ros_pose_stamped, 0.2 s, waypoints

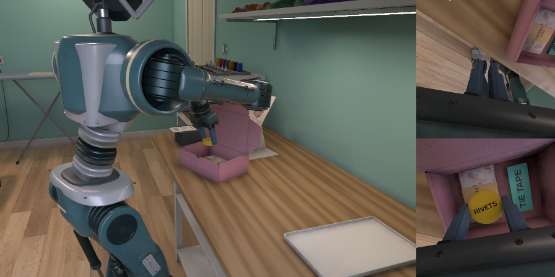R 446 18 117, 30 -2 -95, -3 -100 1, 50. L 415 231 191, 0 -16 -99, -4 -99 16, 10. Base. Camera -436 -874 530, 67 68 -31, 72 -70 1
right_pose: {position: {x: 0.4463, y: 0.0180, z: 0.1169}, orientation: {x: 0.988, y: -0.017, z: 0.153, w: 0.007}}
right_gripper: {position: 0.0501}
left_pose: {position: {x: 0.4150, y: 0.2309, z: 0.1906}, orientation: {x: 0.996, y: -0.022, z: -0.001, w: 0.082}}
left_gripper: {position: 0.0102}
base: {forward: 0.0000, left: 0.0000, turn_left: 0.000}

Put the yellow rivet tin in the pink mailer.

right_pose: {position: {x: 0.4499, y: 0.0169, z: 0.0605}, orientation: {x: 0.989, y: -0.017, z: 0.150, w: 0.005}}
right_gripper: {position: 0.0473}
left_pose: {position: {x: 0.4161, y: 0.2307, z: 0.1907}, orientation: {x: 0.996, y: -0.022, z: -0.001, w: 0.082}}
base: {forward: 0.0003, left: -0.0002, turn_left: 0.000}
